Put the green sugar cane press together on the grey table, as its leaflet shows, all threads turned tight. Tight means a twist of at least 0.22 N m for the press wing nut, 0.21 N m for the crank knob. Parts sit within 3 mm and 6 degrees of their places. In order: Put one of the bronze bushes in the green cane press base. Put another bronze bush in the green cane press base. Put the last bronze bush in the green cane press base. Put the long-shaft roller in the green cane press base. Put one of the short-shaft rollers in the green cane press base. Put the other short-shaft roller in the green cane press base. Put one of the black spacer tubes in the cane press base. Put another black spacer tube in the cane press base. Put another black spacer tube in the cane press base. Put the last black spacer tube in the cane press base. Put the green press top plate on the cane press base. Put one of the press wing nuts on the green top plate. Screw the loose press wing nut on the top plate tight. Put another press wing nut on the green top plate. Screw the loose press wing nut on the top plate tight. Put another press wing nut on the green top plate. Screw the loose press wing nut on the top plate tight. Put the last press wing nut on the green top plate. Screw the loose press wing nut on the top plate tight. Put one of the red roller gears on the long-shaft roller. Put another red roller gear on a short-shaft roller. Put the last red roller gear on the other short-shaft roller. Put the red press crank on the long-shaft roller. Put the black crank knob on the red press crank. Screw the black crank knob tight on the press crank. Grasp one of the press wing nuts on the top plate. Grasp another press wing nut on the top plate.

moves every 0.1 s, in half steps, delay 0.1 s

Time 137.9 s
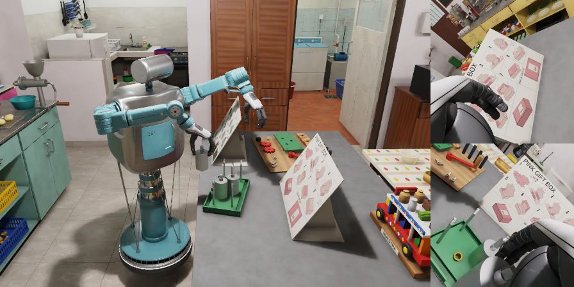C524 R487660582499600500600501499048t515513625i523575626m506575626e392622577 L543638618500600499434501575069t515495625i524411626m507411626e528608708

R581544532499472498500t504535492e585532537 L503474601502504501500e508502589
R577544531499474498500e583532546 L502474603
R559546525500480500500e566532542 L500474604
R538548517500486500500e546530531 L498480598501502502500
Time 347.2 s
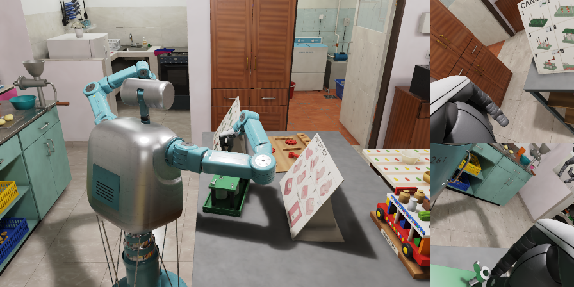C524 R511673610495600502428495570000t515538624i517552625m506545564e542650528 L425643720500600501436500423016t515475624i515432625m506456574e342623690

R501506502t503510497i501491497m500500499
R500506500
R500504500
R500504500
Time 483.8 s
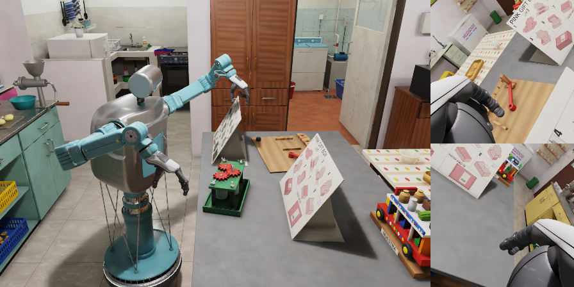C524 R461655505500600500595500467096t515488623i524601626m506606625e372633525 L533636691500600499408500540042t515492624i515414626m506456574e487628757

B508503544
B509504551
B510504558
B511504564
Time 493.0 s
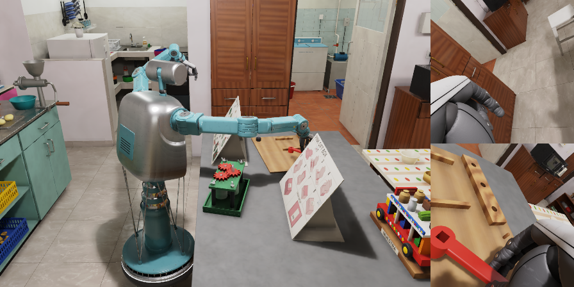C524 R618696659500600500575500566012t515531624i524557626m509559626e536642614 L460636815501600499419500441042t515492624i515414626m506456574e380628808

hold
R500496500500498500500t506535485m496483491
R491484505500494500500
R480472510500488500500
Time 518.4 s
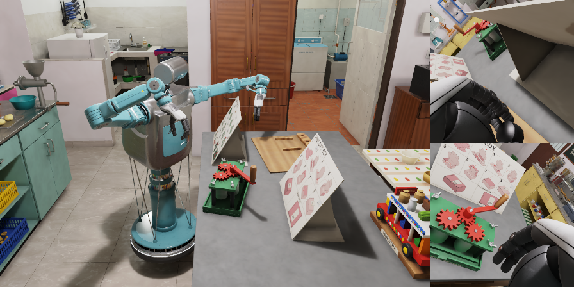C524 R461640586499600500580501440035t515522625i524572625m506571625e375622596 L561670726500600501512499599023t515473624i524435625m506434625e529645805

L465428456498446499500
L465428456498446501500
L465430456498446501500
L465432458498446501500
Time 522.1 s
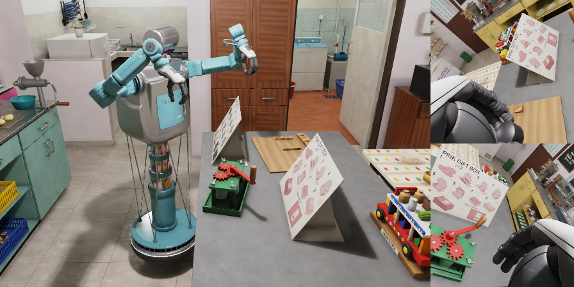C524 R461602587499600500580501440035t515522625i524572625m506571625e385598596 L545600706502600500433501574023t515473624i524435625m506434625e534600777

hold
L498498501
B500499500
B503494500
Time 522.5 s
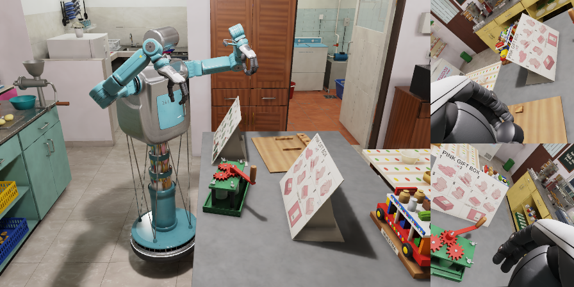C524 R461602586500600500580501440035t515522625i524572625m506571625e385599596 L545600706502600500433502574023t515473624i524435625m506434625e534600777

B506487500
B509480499
Li498509497m501508497 B512473499
B516466499
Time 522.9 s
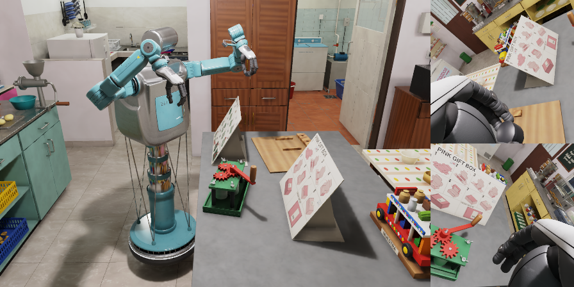C524 R459602579499600500580501440035t515522625i524572625m506571625e383599590 L543600698502600500433502574023t515473624i524435625m506434625e533600772

B519460499
Lt501489498i499506499m500505498 B521455498
Lt501490498 B523451498
B525447498
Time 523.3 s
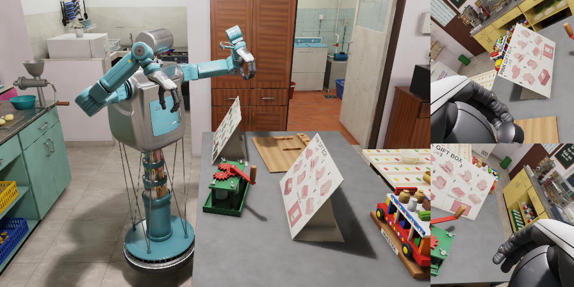C524 R454602559499600500579501439035t515522625i524572625m506571625e379599572 L539600678502600500433502575024t515474624i524435625m507434625e529600752

R500500500 B526443498
B527440498
B528438498
B529438498
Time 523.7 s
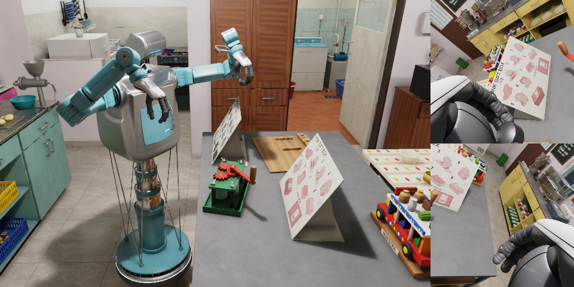C524 R447602531500600500579501439035t515522625i524572625m506571625e372599545 L532600649502600500434502575024t515474624i524435625m507434625e523600724

B529438498
B528439498
B527441498
B526444498
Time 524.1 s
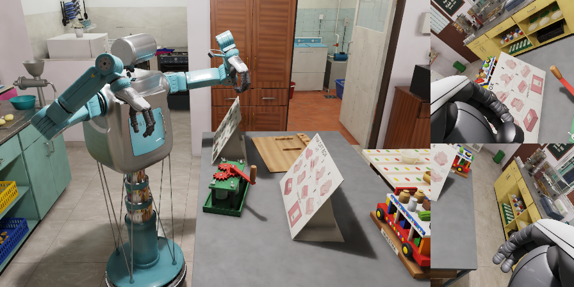C524 R439602500499600500579501438035t515522625i524572625m506571625e364599515 L525600618502600500434501575024t515474624i524435625m507434625e516600694

B525447498
B523451499
B520455499
B518461499
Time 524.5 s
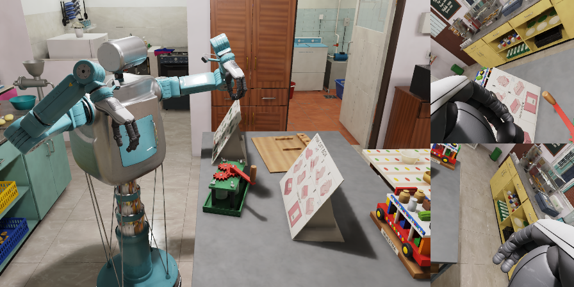C524 R432602475500600500578501438035t515522625i524572625m506571625e357599489 L519600592502600500435501576024t515474624i524435625m507434625e510600667

B515468499
B512474499
B509481499
B506488499
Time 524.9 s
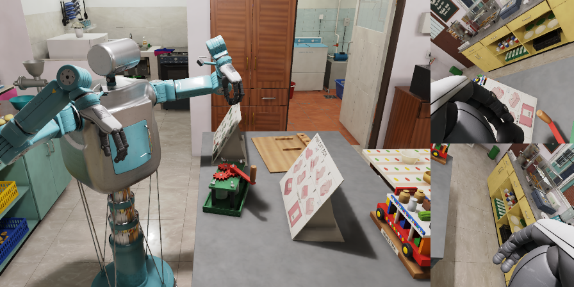C524 R428602460500600500578501438035t515522625i524572625m506571625e353599473 L515600577502600500435501576024t515474624i524435625m507434625e507600650

hold
hold
hold
hold
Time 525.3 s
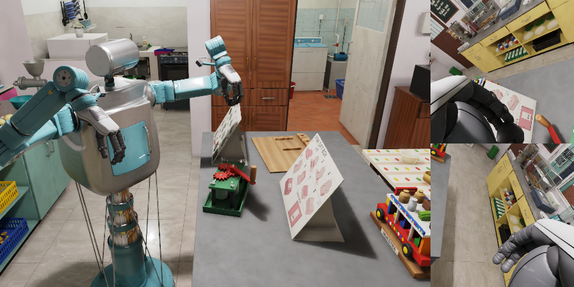C524 R428602459500600500578501438035t515522625i524572625m506571625e352599470 L515600575502600500435501576024t515474624i524435625m507434625e506600647

hold
L499518498500494500500e499502511
L502540501500488500500t502489498e497502526
L505562503500480500500
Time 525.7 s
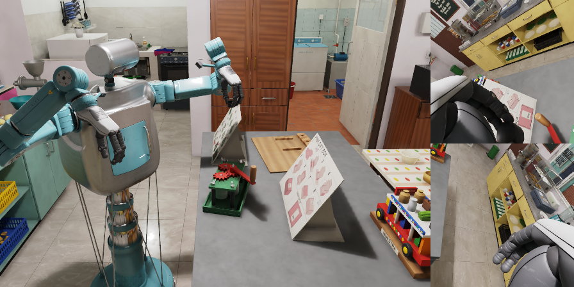C524 R427602458500600500578501438035t515522625i524572625m506571625e352598470 L515602575502600500433501574024t515474624i524435625m507434625e506601648

L503580503500474500500
L504600501500468500500
L505612503500464500500
L505618503500462500500
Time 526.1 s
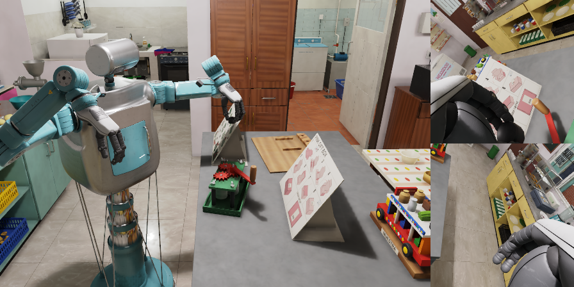C524 R427602458500600500578501438035t515522625i524572625m506571625e352598470 L516621575502600501419501558024t516474624i524435625m507435625e505607653

L505618503500462500500t501488497
L505616503500464500500t501489497m499504499
L503610503500468500500t501488497m499505499e495542497
L502594501500476500500t500489498m500504499e496534499
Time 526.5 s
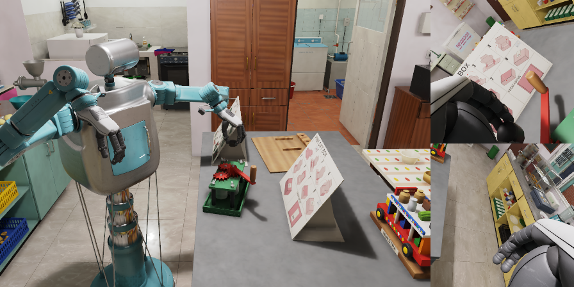C524 R427602458500600500578501438035t515522625i524572625m506571625e352598470 L517647576502600501406501534024t516474624i524435625m506434625e505617654

L501576502500484500500t500489497m500505498
L500552500
L500532500
L500514500t501490498
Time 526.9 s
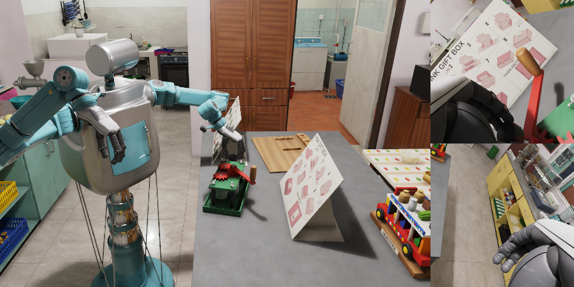C524 R428602458500600500578501438035t515522625i524572625m506571625e352598470 L517661576502600502403501524024t516474624i524435625m506435625e504624654

hold
L500500500
hold
hold
L502504501498500499500
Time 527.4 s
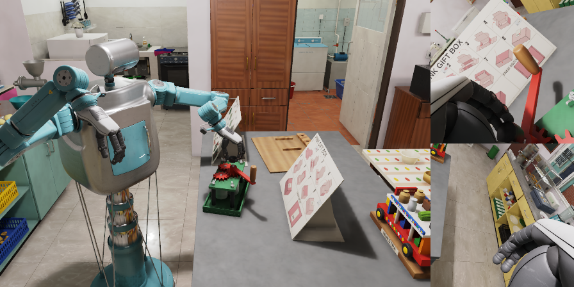C524 R427602458500600500578501438035t515522625i524572625m506571625e352598470 L517663577502600502403501525024t516474624i524435625m506435625e503625654

L505506503496500499500
L507508504
L505510503498498501500
L500512500
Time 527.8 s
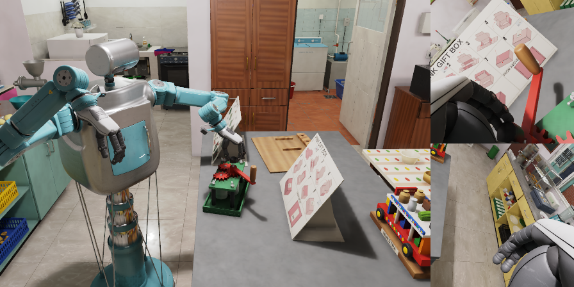C524 R427602458500600500578501438035t515522625i524572625m506571625e352598470 L518664577502600500403502525024t516474624i524435625m506435625e503625656

L500510500t500489497m500504499
L500508500
hold
L500504500
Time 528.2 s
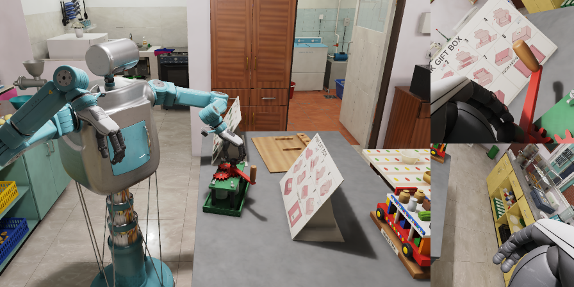C524 R427602458500600500578501438035t515522625i524572625m506571625e352598470 L518666577502600499403502524024t516474624i524435625m506434625e503626656

L500504500
L500506500
L500508500
L500506500
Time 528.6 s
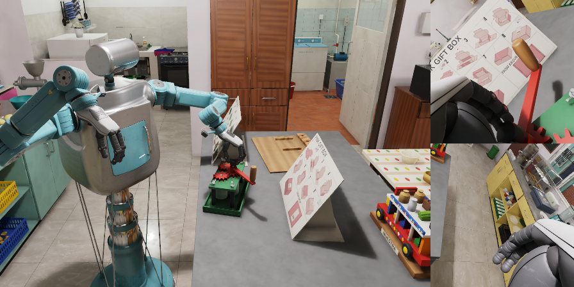C524 R427602458500600500578501438035t515522625i524572625m506571625e352598470 L518667577502600499403502524024t516474624i524435625m506434625e502627656

L500504500
hold
L502502499
hold
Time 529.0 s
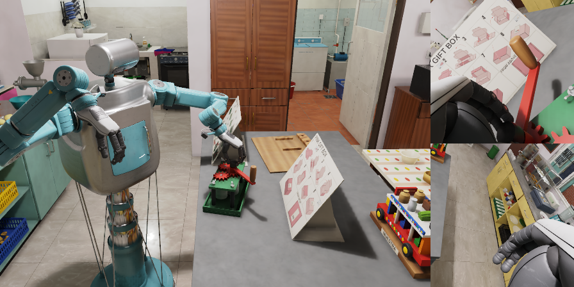C524 R427602458500600500578501438035t515522625i524572625m506571625e352598470 L518668577502600499403502524024t516474624i524435625m506434625e502627656

Li499506498
Lt500489498
hold
Ri500501501 Lt500487497m500505498
Rt500493501i499509502m499493497
Rt500481501i496520501m499481480
Rt501473500i496528499m499473461
Rt501473498i495525497m501481455
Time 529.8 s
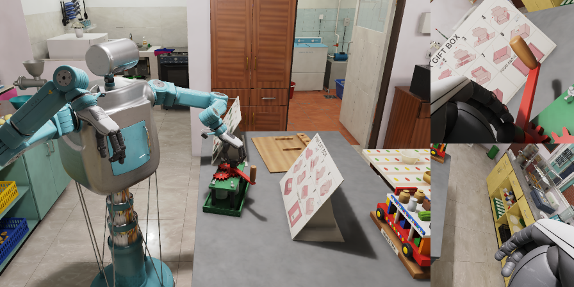C524 R427602458500600500578501438045t515511626i522586627m505557614e352598470 L518668577502600499403502524024t515474624i524436625m506435625e502627656

Rt500482497i494515497
Rm501498489
Rm500500496
hold
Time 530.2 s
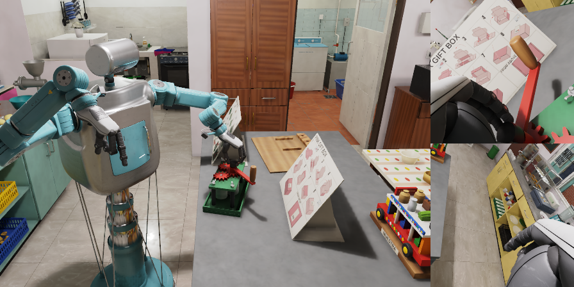C524 R427602458500600500578501438070t515489623i515605624m506543577e352598470 L518668577502600499403502524024t515474624i524436625m506435625e502627656

Li499506498
Lt501485496i499507498m500506498
Lt501484496
R503502503t500503501i500490502 L500500500500512500500t501486497m500505498
R514510513503500497500t500504501i500489502 L500502500500554500500t501489498i499505499m500504499
R527518524507502494500t500504501i500490501 L501502502500594500500t500491498m500503499
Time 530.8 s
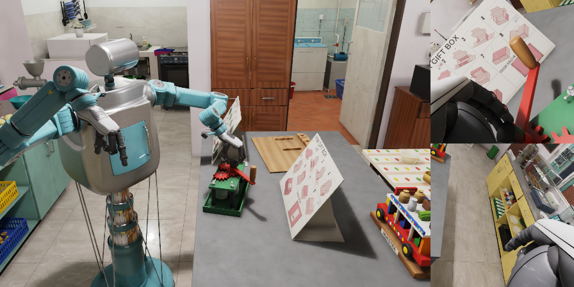C524 R428602459500600500578501438070t515488623i515604624m506544575e352598470 L518668577502600499404502527024t516474624i524436625m507435625e502627657

R540524533509502493500t500505500i500494500 L501502502498604501500t500492499i499504499m500502500
R547530537511504493500t500506500i500495500 L501502502498598501500t499494499i500504499e484466554
R550534538510504491500t500505500i500494500 L500502500498592501500t499496499i500502499m500501499
R549534541512504490500t500506500i500494500 L502502499498588501500t499497499m500501499
